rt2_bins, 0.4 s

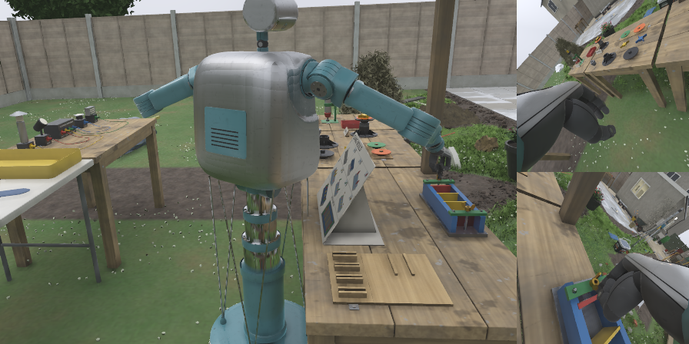R 511 -464 99, 0 0 -100, 93 -36 0, 0, tips 21 44 80, 16 53 126, 6 44 74. L 302 479 268, -1 1 -100, -100 -1 1, 24, tips 15 -27 124, 21 -66 125, 4 -66 125. Base. Camera -1071 -901 655, 72 61 -32, 63 -77 -4

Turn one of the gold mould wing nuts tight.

0 151 140 128 128 128 128 255 128 128 128 129 125 127 128 128 128 128 128 128 128 128 128 190 128 128 128 128 128 128 128 128 128 128 128 128
